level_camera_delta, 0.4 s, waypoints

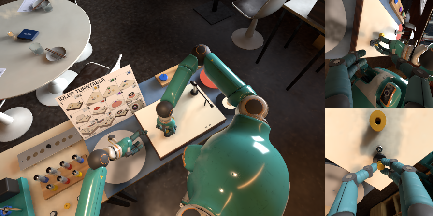R -17 948 400, 2 100 0, 97 -2 -25, 4, tips 0 -10 144, 12 12 146, -12 10 145. L -128 816 306, 52 64 56, 44 -76 48, 58, tips 0 39 146, 12 -37 147, -12 -37 147. Base. Camera 1063, -4 87 49, 100 4 0

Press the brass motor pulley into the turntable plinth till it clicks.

R501524500500500500496t500532479i500469483m500475486 L500500500t500500500i500500500m500500500 B500500500
